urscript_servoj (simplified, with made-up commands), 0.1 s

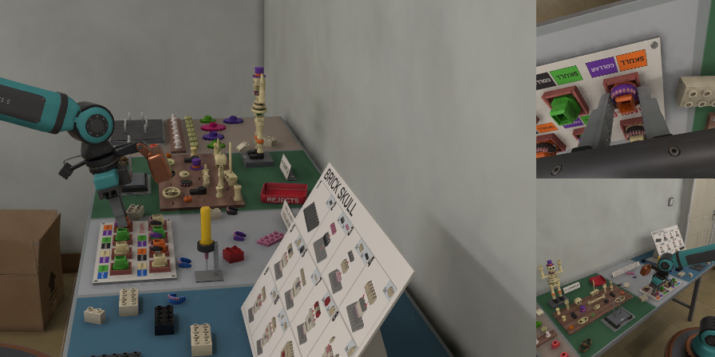R joints -26 -26 138 -6 55 24, 388 140 31, 24 2 -97, -9 100 0, 28. Base. Camera 591 -1406 641, 7 94 -32, 100 -7 0
servoj([-0.4573, -0.4542, 2.4143, -0.1033, 0.9554, 0.4205])
rq_move(189)
set_base([0.000, 0.000, 0.0000])

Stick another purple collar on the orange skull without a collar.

servoj([-0.4597, -0.4521, 2.4148, -0.1089, 0.9543, 0.4253])
rq_move(195)
set_base([0.000, 0.000, 0.0001])
